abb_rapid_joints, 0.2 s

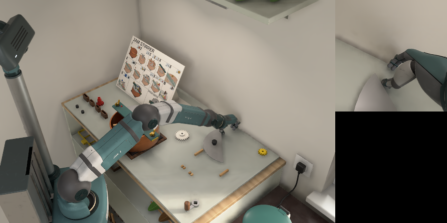R joints -27 60 65 6 14, 743 377 32, 13 23 -97, 94 27 19, 39, tips 15 20 125, 24 74 125, 7 74 125. Torso joints 624. Base. Camera 261 -898 1270, 12 76 -64, 98 -18 -4
MoveAbsJ [-27.2,60.2,65.3,5.5,13.8], vmax, fine, tool0;
g_MoveTo 39.1;
Set_thumb [15.4,20.0,124.5];
Set_index [23.6,74.2,125.4];
Set_middle [6.7,74.1,125.4];
Set_torso [624.5];
Set_base [0.0,0.0,0.0];

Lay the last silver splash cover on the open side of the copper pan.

MoveAbsJ [-27.3,60.3,65.4,5.4,14.0], vmax, fine, tool0;
g_MoveTo 41.9;
Set_thumb [17.3,16.8,124.8];
Set_index [23.5,73.6,125.5];
Set_base [0.1,0.0,0.0];
